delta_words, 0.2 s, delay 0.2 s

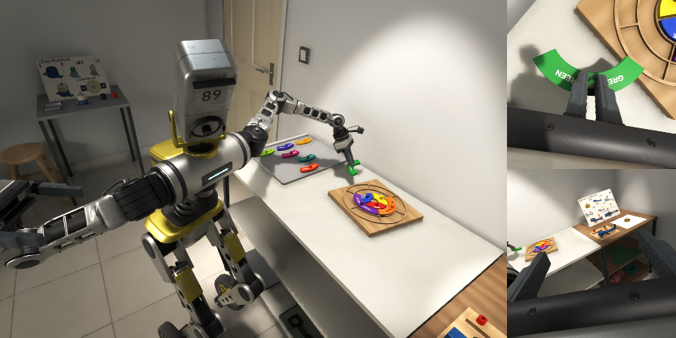R -321 335 356, 100 7 2, 2 -3 -100, 110. L 471 691 1113, 43 86 -28, -53 -1 -85, 11. Base. Camera 786, 1 55 83, 100 -3 0

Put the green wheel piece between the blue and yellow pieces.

R right 0 L right 25 up 1 near 55 cw 30 close 11 B500500500
